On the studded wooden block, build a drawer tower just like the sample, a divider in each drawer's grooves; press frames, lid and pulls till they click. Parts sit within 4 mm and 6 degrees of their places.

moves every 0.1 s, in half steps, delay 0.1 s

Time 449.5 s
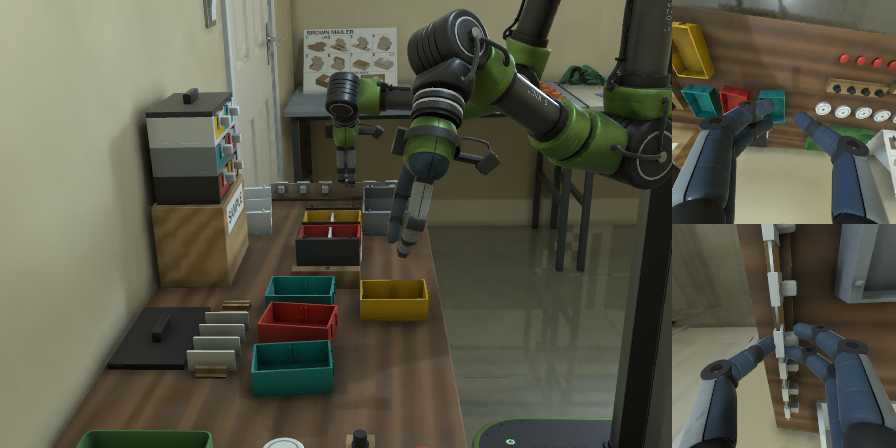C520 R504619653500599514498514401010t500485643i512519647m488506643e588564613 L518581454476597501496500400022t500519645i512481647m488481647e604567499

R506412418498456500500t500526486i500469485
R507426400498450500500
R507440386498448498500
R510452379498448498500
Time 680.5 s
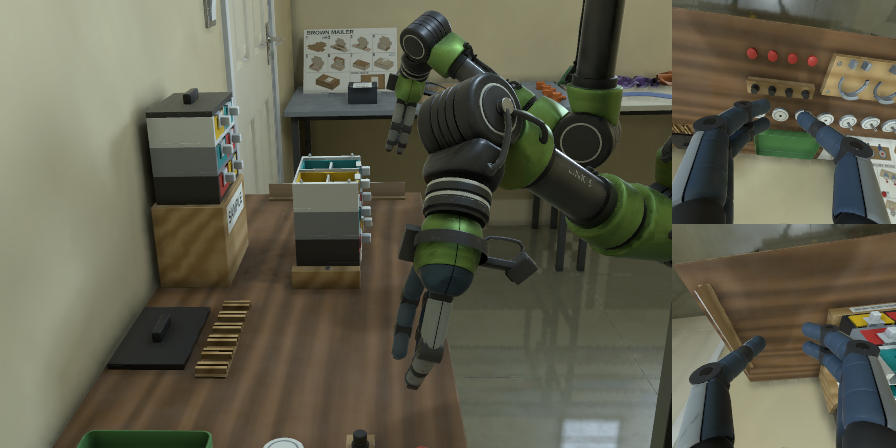C520 R529591613475597501492500400040t500471645i512528647m488528646e608577558 L516591402476597502496501400029t500523645i512477646m488477647e601577447

R501498496
hold
hold
hold
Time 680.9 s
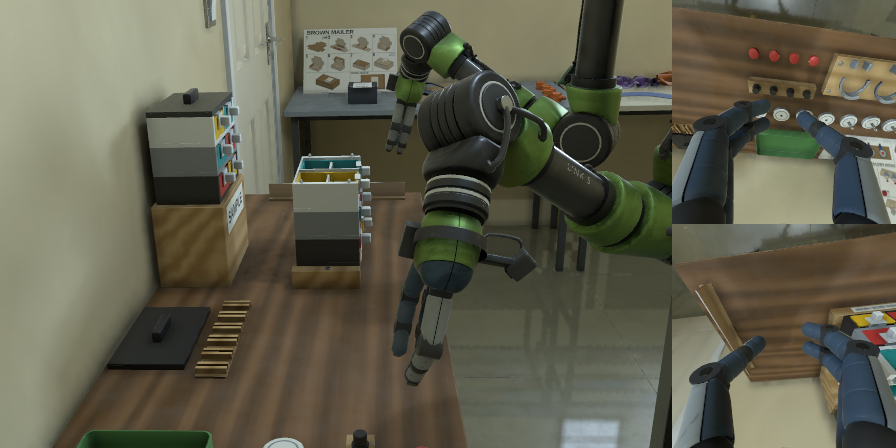C520 R529591613475597501492500400040t500471645i512528647m488528646e608577558 L516591402476597502496501400029t500523645i512477646m488477647e601577448

hold
hold
R502506500e500506500 L502506500e500506500
R502520500e500522500 L502520500e500522500
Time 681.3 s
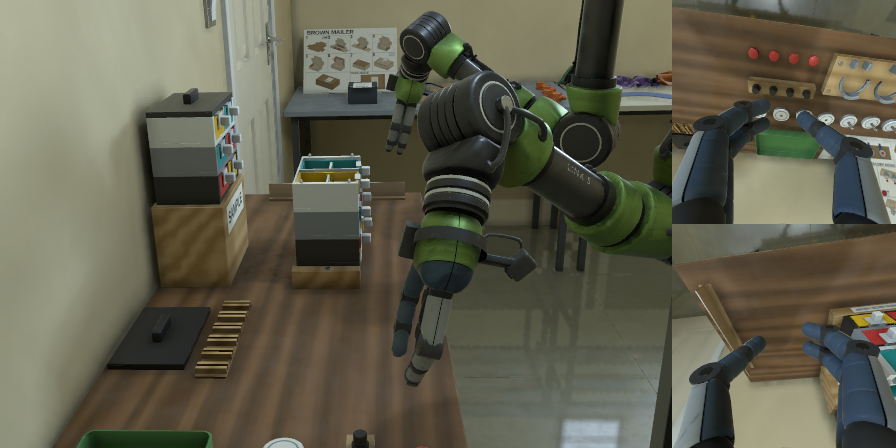C520 R529591613475597501492499400040t500471645i512528647m488528646e608577558 L516591402476597501496501400029t500523645i512477646m488477647e601577447

R502538500e500538500 L502540500e500538500
R502550500e500550500 L502550500e500550500
R502550500e498554500 L502550500e498554498
R502538500e498544500 L502538500e498544498
